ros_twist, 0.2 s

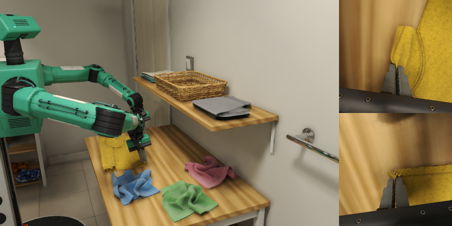R 572 -189 26, 21 -1 -98, -98 6 -21, 4. L 658 117 48, 21 -1 -98, -98 5 -21, 4. Base. Camera 257 -1474 679, 32 90 -30, 94 -34 -2

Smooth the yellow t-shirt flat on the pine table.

right_twist: {linear: {x: -0.027, y: 0.001, z: 0.018}, angular: {x: -0.03, y: -0.54, z: 0.00}}
right_gripper: {position: 0.001}
left_twist: {linear: {x: -0.084, y: 0.006, z: 0.058}, angular: {x: -0.02, y: -0.53, z: 0.00}}
left_gripper: {position: 0.002}
cmd_vel: {linear: {x: 0.000, y: 0.000}, angular: {z: 0.00}}
